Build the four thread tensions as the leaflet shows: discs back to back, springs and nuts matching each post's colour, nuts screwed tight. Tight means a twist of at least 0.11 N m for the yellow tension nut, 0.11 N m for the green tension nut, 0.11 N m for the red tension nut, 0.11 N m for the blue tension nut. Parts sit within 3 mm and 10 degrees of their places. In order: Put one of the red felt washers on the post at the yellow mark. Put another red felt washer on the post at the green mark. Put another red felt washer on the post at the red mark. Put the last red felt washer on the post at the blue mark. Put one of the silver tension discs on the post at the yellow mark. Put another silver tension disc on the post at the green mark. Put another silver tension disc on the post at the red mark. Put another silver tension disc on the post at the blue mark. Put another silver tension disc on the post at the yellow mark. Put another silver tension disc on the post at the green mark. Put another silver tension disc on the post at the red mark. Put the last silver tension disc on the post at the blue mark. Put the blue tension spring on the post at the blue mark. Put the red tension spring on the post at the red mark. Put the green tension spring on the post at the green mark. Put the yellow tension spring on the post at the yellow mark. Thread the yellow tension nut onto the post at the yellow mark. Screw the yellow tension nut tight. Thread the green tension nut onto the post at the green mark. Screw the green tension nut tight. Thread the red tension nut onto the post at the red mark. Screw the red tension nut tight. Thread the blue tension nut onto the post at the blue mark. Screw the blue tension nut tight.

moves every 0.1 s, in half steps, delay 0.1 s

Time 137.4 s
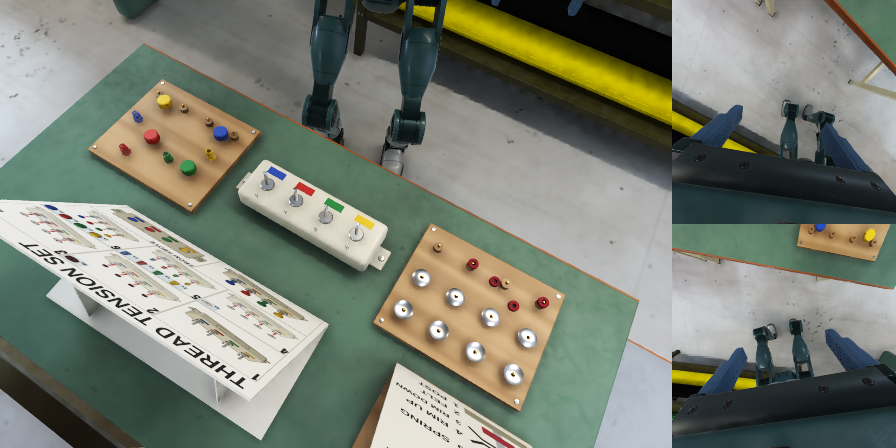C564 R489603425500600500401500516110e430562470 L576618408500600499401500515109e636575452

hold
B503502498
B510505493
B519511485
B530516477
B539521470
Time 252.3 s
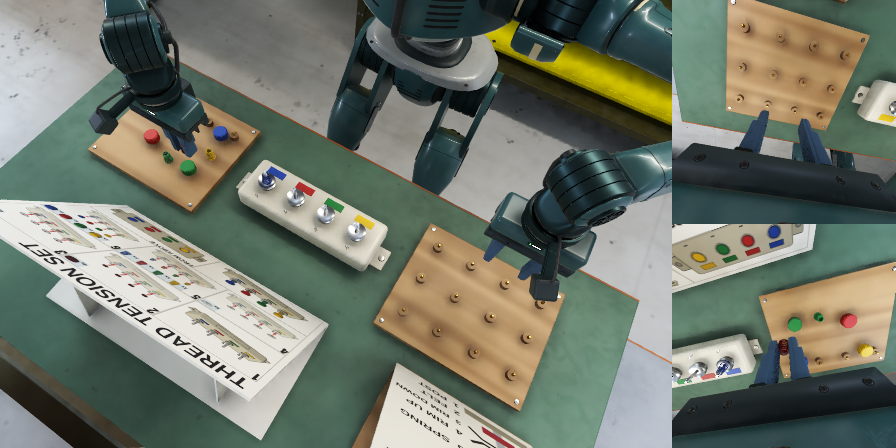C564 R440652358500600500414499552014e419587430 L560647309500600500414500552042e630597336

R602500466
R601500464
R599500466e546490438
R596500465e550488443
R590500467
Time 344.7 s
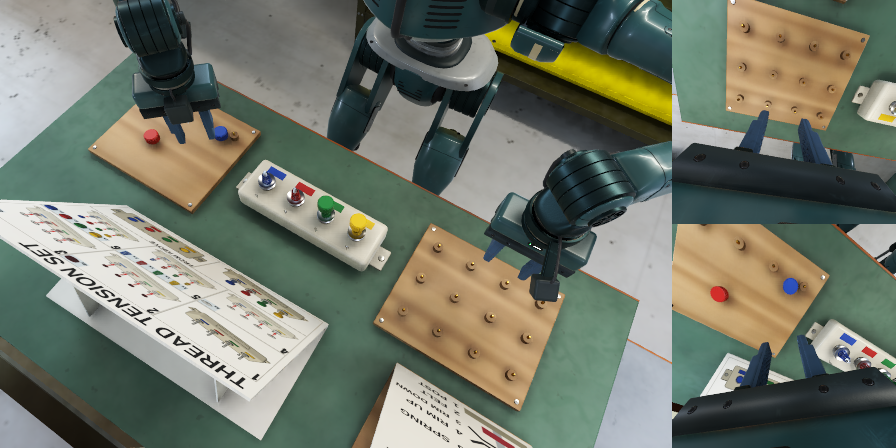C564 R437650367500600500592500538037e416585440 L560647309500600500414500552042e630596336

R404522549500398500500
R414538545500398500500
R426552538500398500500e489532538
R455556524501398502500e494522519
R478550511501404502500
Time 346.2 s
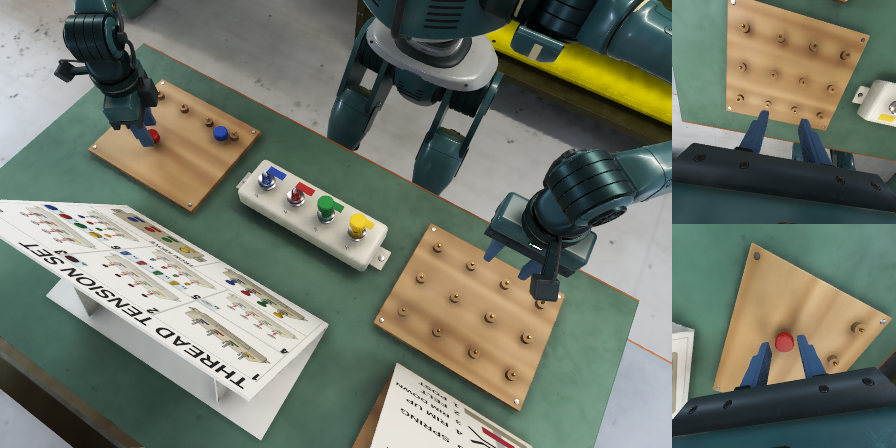C564 R413669378500600500489500599037e411598452 L560647309500600500414500552042e630597336

R500508500
hold
R501498502500500500479
hold
R500500500
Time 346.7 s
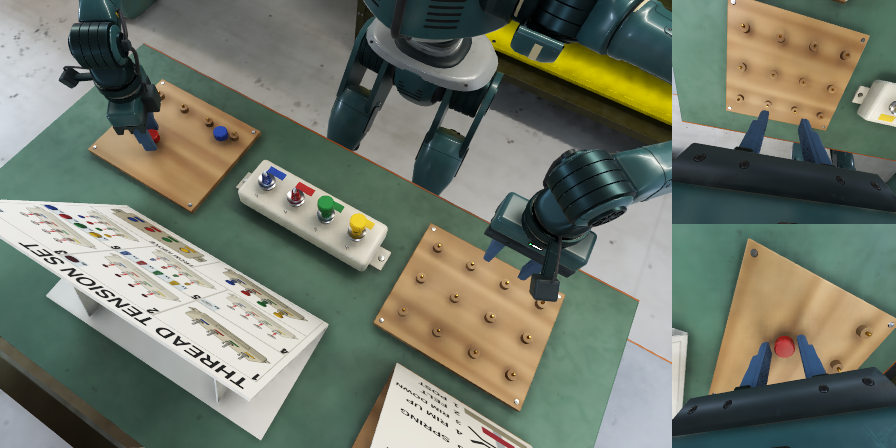C564 R413672379500600500489500599030e411599452 L560647309500600500414500552042e630597336

hold
hold
hold
R502476499
R505448496500498500500
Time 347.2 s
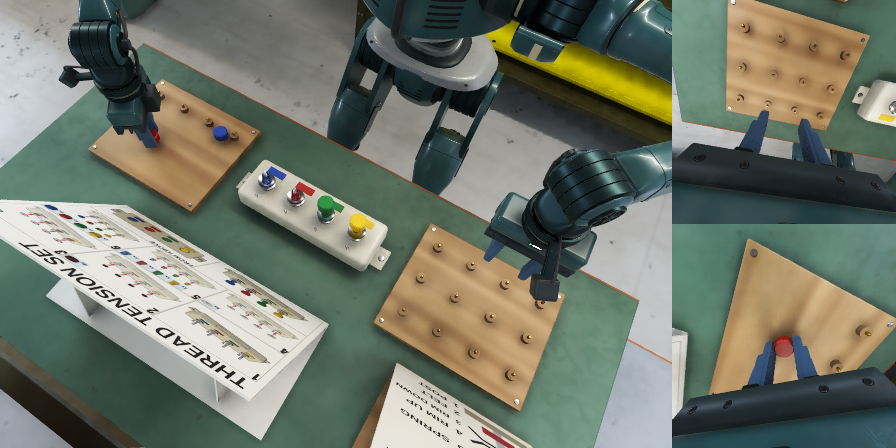C564 R413670378500600500489500599025e411598452 L560647309500600500414500552042e630597336

R519422488500486500500
R536416481500472500500
R562430469500466500500e510464470
R582450459500464500500e514464452
R592474453500464500500
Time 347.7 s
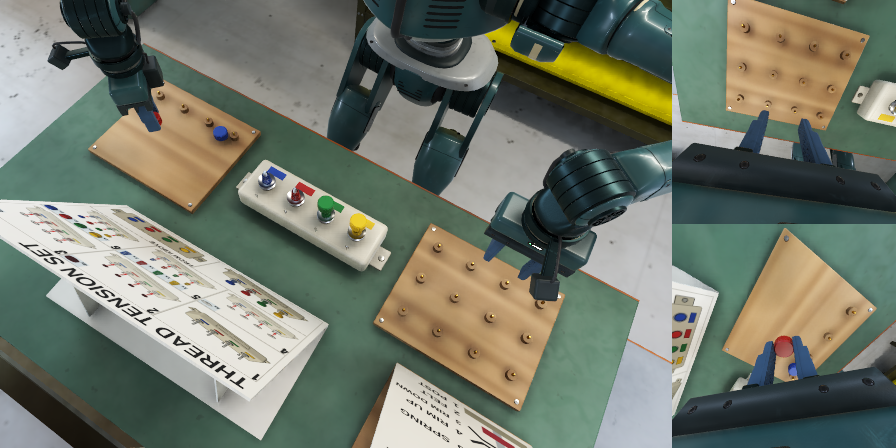C564 R425652372499600500466500594025e413590447 L560647309500600500414500552042e630596336

R597490450500464500500
R600498450502464499500
R598500451499464498500
R598500451499464498500e532490426
R598500451499466498500e540488423
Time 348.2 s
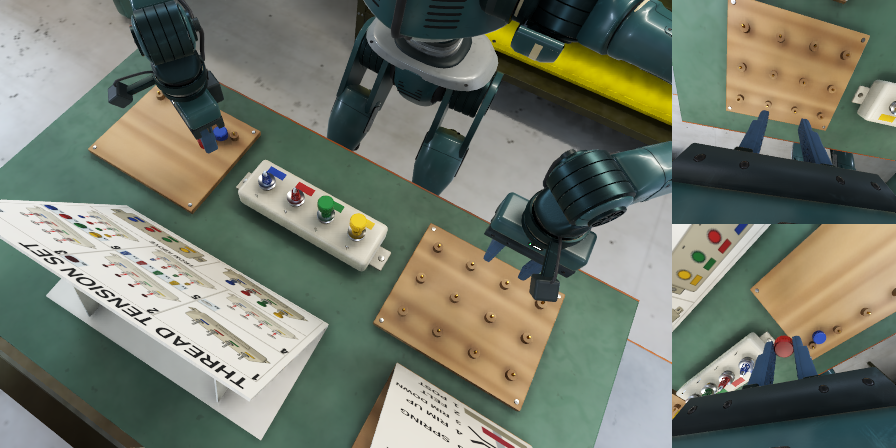C564 R451651360500600500437500578025e419587428 L560647309500600500414500552042e630596336

R598500451500466500500
R598500451499464498500
R597500452499464498500
R591502454499466498500
R571506464500480500500
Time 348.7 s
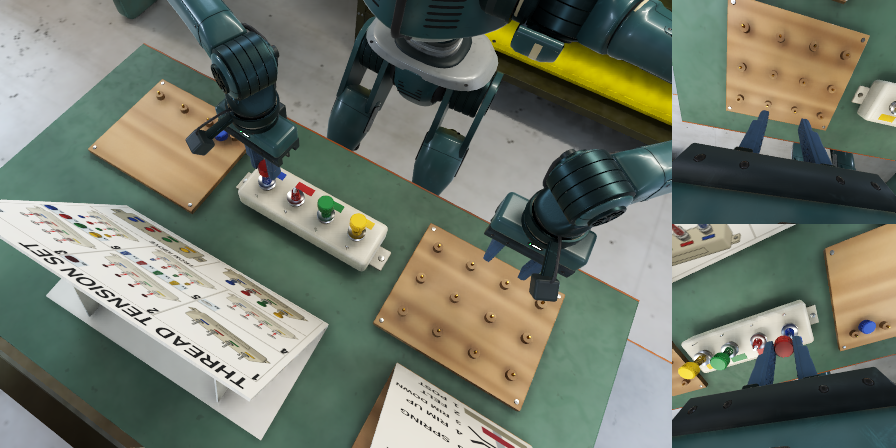C564 R476651347500600500416500554025e432587408 L560647309500600500414500552042e630596336

R548510477
R526508488
hold
hold
hold
R500500500500498500500
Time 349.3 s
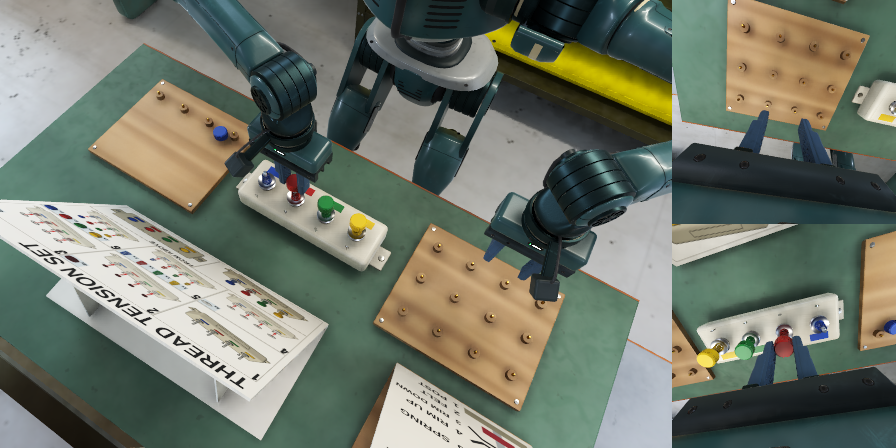C564 R483652344500600500415500552025e437588403 L560647309500600500414500552042e630596336

R500502500
R498506501
R498508501
R499512498
R499512498e502498499
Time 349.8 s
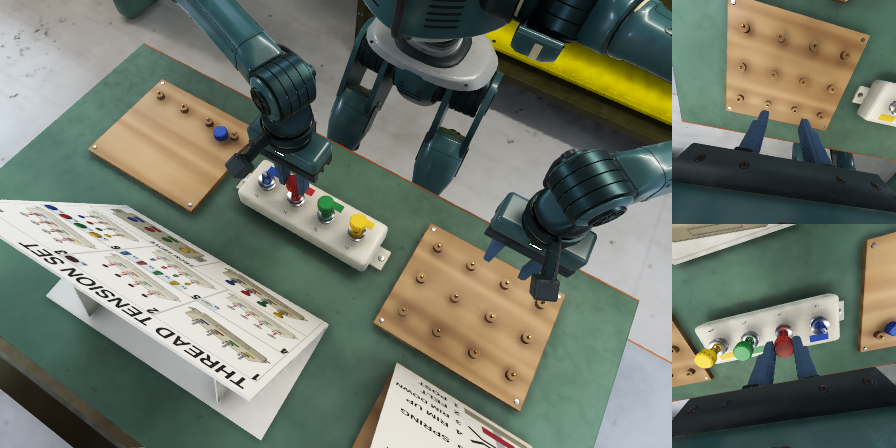C564 R483653344500600500414500552025e437589403 L560647309500600500414500552042e630596336

R500508500
hold
hold
R500504500500544500500
R500504500500590500500
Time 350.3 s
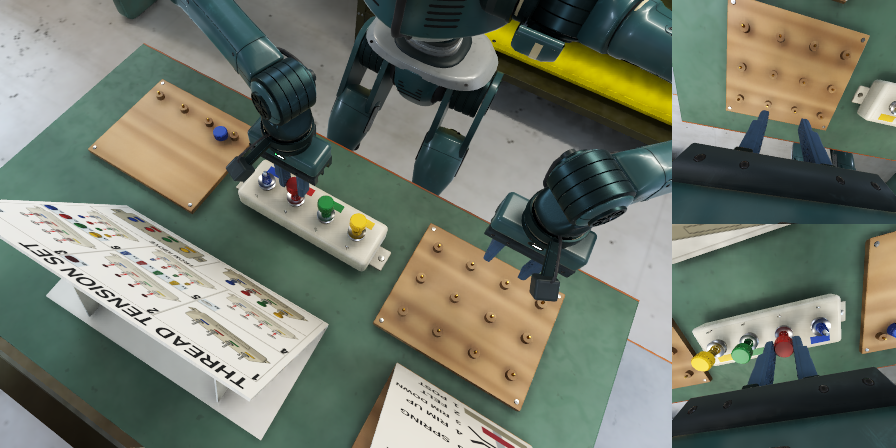C564 R483655344500600500416500554025e437588403 L560647309500600500414500552042e630596336

R500504500498610501500
R500504500498610501500e508480501
R500504500500610500500
R500502500500612500500
R500502500500612500500
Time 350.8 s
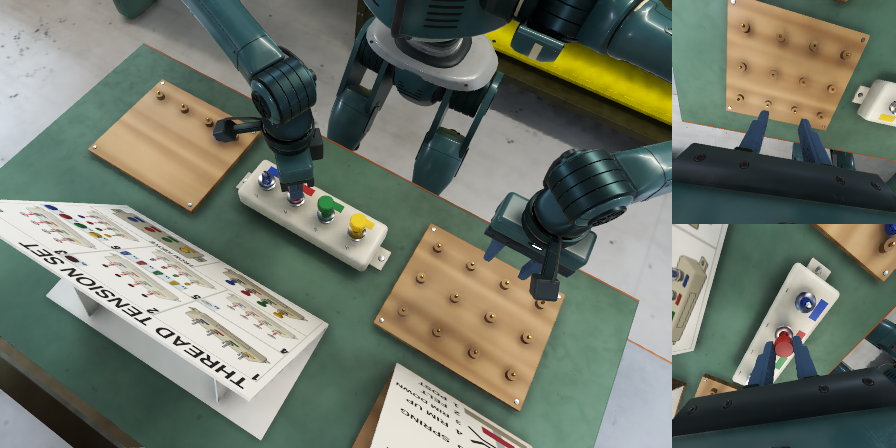C564 R483655344500600500487500599025e438585403 L560647309500600500414500552042e630597336

R500502500500612500500e511476502
R500502500500610500500
R499502498498610501500
R499502498498610501500
R499502498500612500500e517474500
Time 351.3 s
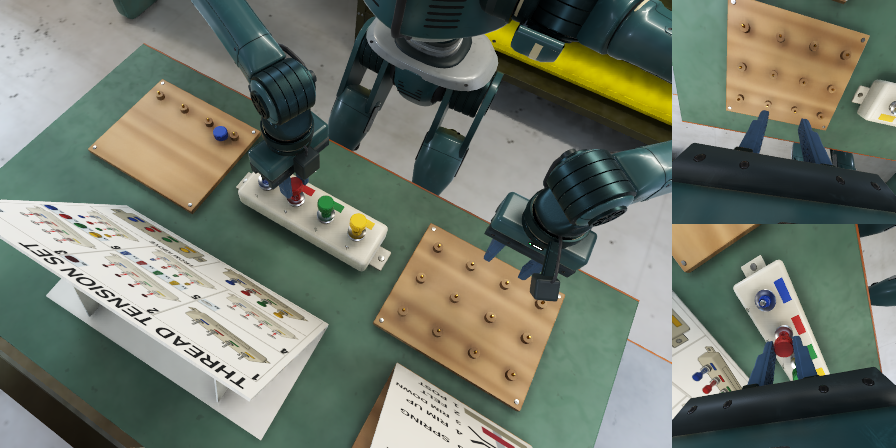C564 R483655344500600500583500556025e441578403 L560647309500600500414500552042e630596336

R499502498500610500500
R500502500498610501500
R499502498500610500500
R499502498501610502500
R500502500501610502500e529470498
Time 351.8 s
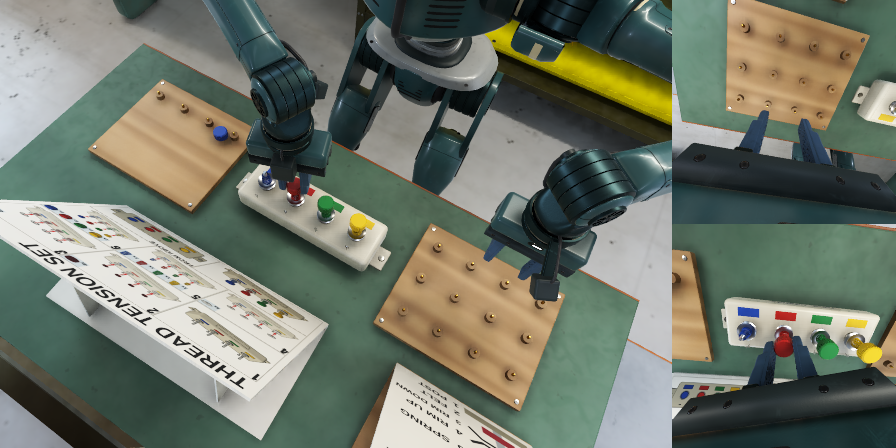C564 R483655344501600500592500460025e446572404 L560647309500600500414500552042e630596336

R500502500500610500500
R500502500501608502500
R500500500501610502500e519486498
R500500500500610500500e512492499
R500500500500610500500e506498498
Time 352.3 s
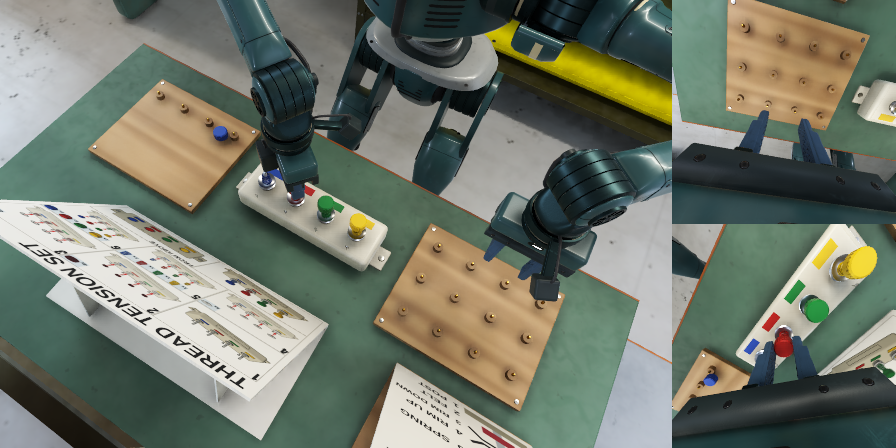C564 R483655344500600500526500403025e451567404 L560647309500600500414500552042e630596336

R500500500500610500500
R500500500500602500500
R500500500500566500500
hold
R500500500502504499500
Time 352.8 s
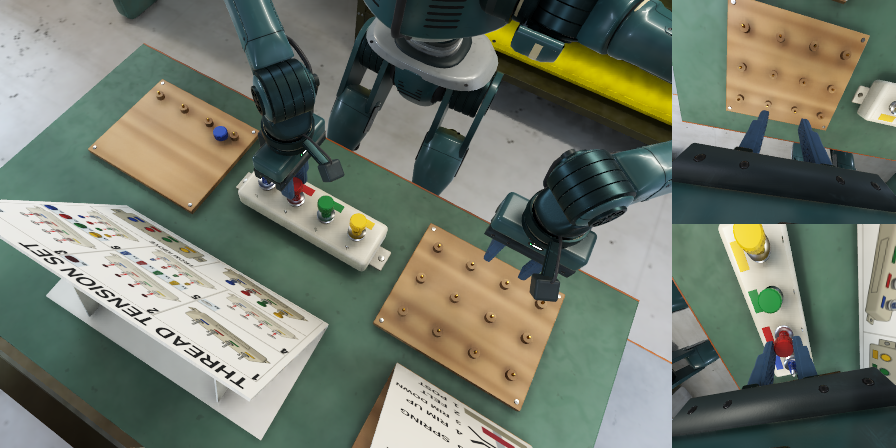C564 R483655344500600500441500419025e455563404 L560647309500600500414500552042e630596336

hold
hold
R500500500500500500510
R500500500500500500508
hold
